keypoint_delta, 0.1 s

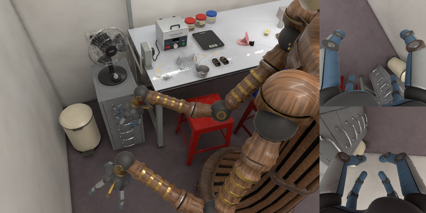R -227 1148 888, -41 91 9, -47 -13 -87, 60, tips 0 -40 179, 39 0 178, 0 40 178, -40 0 179. L -256 1168 489, -34 94 3, -85 -29 -44, 195, tips 0 110 179, 110 0 179, 0 -110 179, -110 0 179. Camera 1259, -1 76 66, 100 2 0

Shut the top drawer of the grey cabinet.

done
